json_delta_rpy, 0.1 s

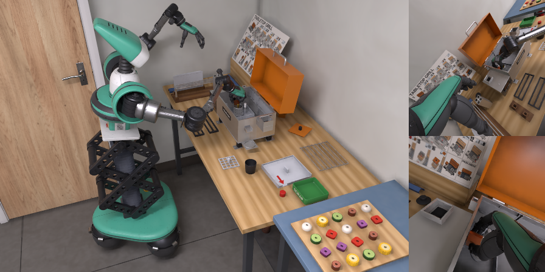R 650 -13 127, 0 28 -96, 100 2 0, 23, tips 15 27 124, 24 64 126, 6 65 125, -10 43 56, -22 42 50. L 462 203 403, -1 0 -100, -91 42 1, 96, tips 15 12 123, 21 -106 124, 4 -106 125, -13 -107 122, -28 -104 102. Base. Camera -51 -1817 1265, 22 78 -58, 96 -29 -4

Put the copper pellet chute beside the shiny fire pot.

{"right": {"grip": 0.09, "thumb": {"thumb_x": -1.1, "thumb_y": -8.5, "thumb_z": 3.0}, "index": {"index_x": 1.2, "index_y": 5.3, "index_z": 1.8}, "middle": {"middle_x": 0.2, "middle_y": 3.4, "middle_z": 1.1}}}
